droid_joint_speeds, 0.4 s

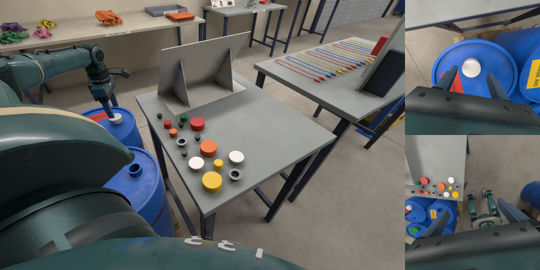R joints 151 -12 -131 48 -15 104 -135, 414 46 478, 0 0 -100, 0 -100 0, 110. L joints 67 90 -79 61 96 -79 -71, 316 699 67, -1 -1 -100, -67 -74 1, 67. Torso joints 411. Base. Head 40 44. Camera 92 53 493, 55 46 -69, 64 -77 0

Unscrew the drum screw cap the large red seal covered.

[0.00, 0.00, 0.00, 0.00, 0.00, 0.00, 0.00, 0.00, -0.06, -0.01, -0.05, -0.05, 0.08, 0.11, -0.07, 0.39, 0.000, 0.000, 0.000, 0.000, 0.00, 0.00]
